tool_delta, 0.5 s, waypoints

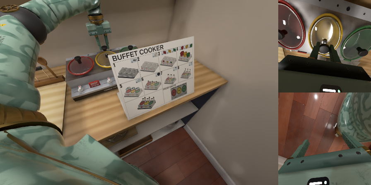R 276 901 -246, -13 97 -22, -87 0 49, 110. L -205 274 576, 2 100 -6, 91 1 42, 31. Base. Head 30 50. Camera 1308, 0 77 64, 100 0 0

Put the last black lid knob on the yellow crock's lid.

R500500500 L501501520499500497469 B500500500
